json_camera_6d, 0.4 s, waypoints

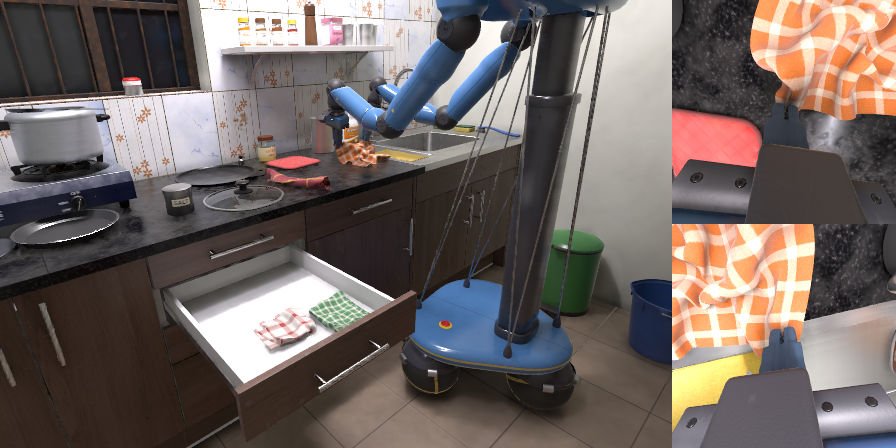R 131 -381 1751, -21 89 41, -64 -44 63, 2. L 8 -339 1655, 3 81 58, 64 43 -63, 2. Base. Camera 1182, -4 -93 -37
{"right": {"position": [0.131, -0.381, 1.751], "rotation": [-0.741, 0.132, -0.658, -0.639, -0.439, 0.632], "gripper": 0.002}, "left": {"position": [0.008, -0.339, 1.655], "rotation": [0.767, -0.391, 0.509, 0.641, 0.432, -0.635], "gripper": 0.002}, "base": [0.000, 0.000, 0.000]}

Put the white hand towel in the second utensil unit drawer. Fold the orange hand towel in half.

{"right": {"position": [0.127, -0.473, 1.714], "rotation": [-0.741, 0.132, -0.659, -0.640, -0.439, 0.631], "gripper": 0.005}, "left": {"position": [0.006, -0.430, 1.617], "rotation": [0.767, -0.390, 0.509, 0.641, 0.432, -0.635], "gripper": 0.001}, "base": [0.000, 0.000, 0.000]}
